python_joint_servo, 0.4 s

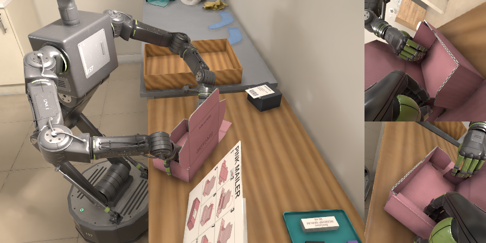R joints 67 44 -80 81 103 -61 -59, 501 -182 811, 0 -7 -100, 7 99 -7, 32, tips 15 24 124, 21 71 125, 4 70 125, -12 71 122, -28 73 109. L joints 64 32 -77 82 93 -41 -67, 553 35 830, 40 -14 -91, 10 99 -11, 0, tips 16 -41 123, 21 -53 125, 3 -52 124, -12 -53 120, -27 -51 109. Torso joints 398. Base. Camera 855 -857 1639, -33 71 -62, 92 39 -3
right.servo_j([1.169, 0.774, -1.397, 1.408, 1.793, -1.071, -1.031])
right.gripper.move(0.032)
right.move_thumb(0.015, 0.024, 0.124)
right.move_index(0.021, 0.071, 0.125)
right.move_middle(0.004, 0.070, 0.125)
right.move_ring(-0.012, 0.071, 0.122)
right.move_little(-0.028, 0.073, 0.109)
left.servo_j([1.110, 0.557, -1.349, 1.429, 1.626, -0.719, -1.167])
left.gripper.move(0.000)
left.move_thumb(0.016, -0.041, 0.123)
left.move_index(0.021, -0.053, 0.125)
left.move_middle(0.003, -0.052, 0.124)
left.move_ring(-0.012, -0.053, 0.120)
left.move_little(-0.027, -0.051, 0.109)
torso.move(0.398)
base.move(0.000, 0.000, 0.000)

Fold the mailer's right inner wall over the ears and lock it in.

right.servo_j([1.169, 0.772, -1.397, 1.404, 1.794, -1.073, -1.033])
right.gripper.move(0.025)
right.move_thumb(0.015, 0.030, 0.124)
right.move_index(0.021, 0.070, 0.125)
right.move_ring(-0.012, 0.064, 0.122)
right.move_little(-0.028, 0.067, 0.109)
left.servo_j([1.100, 0.549, -1.353, 1.410, 1.631, -0.722, -1.179])
left.gripper.move(0.001)
left.move_thumb(0.020, -0.075, 0.104)
left.move_index(0.019, -0.029, 0.111)
left.move_middle(0.004, -0.042, 0.119)
left.move_ring(-0.012, -0.051, 0.119)
